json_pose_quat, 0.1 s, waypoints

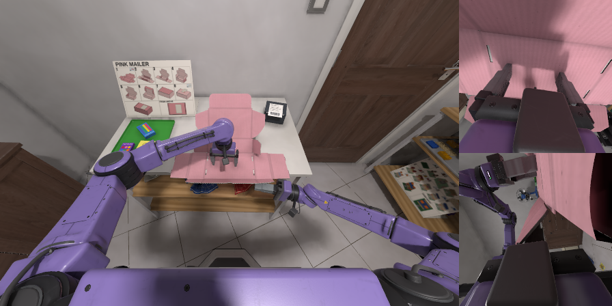R 402 -116 28, 19 98 -1, 0 -1 -100, 0. L 532 22 15, 0 0 -100, -8 -100 0, 93. Base. Head 0 52. Camera 123 -1 609, 62 0 -79, 0 -100 0
{"right": {"position": [0.402, -0.116, 0.028], "rotation": [0.700, -0.707, 0.069, -0.067], "gripper": 0.000}, "left": {"position": [0.532, 0.022, 0.015], "rotation": [0.002, 0.999, -0.042, 0.000], "gripper": 0.093}, "base": [0.000, 0.000, 0.000], "head": [-0.001, 0.909]}

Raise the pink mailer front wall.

{"right": {"position": [0.438, -0.116, 0.059], "rotation": [0.673, -0.733, 0.063, -0.074]}, "left": {"position": [0.531, 0.024, 0.004], "rotation": [0.000, 0.999, -0.042, -0.002], "gripper": 0.094}, "base": [0.000, 0.000, -0.001], "head": [0.000, 0.906]}
